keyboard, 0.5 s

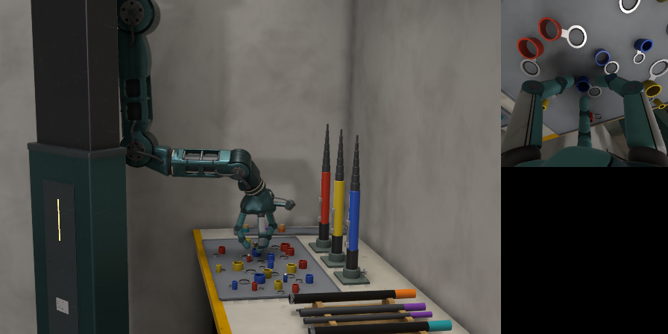R 25 511 1691, 0 100 0, -75 0 -67, 39, tips 0 -28 152, 24 14 152, -24 14 152. Base. Camera 548, 0 17 99, 100 -1 0

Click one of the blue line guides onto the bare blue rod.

> d4 r47 s119 e17 j1 x1 index 1 0 0
